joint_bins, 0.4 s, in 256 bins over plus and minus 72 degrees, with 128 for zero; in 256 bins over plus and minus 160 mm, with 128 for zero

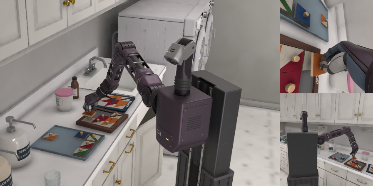R joints 2 117 -91 90 86 37 2, 167 -660 933, 1 -43 -90, 100 2 0, 7, tips 12 28 105, 20 48 106, 5 49 105, -8 35 49, -19 34 44. Torso joints 697. Base. Camera 879 1100 1865, -46 -79 -40, -87 49 4

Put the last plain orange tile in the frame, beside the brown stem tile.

132 120 96 114 128 157 133 0 128 128 128 128 128 128 128 128 128 128 128 128 128 128 128 128 128 128 128
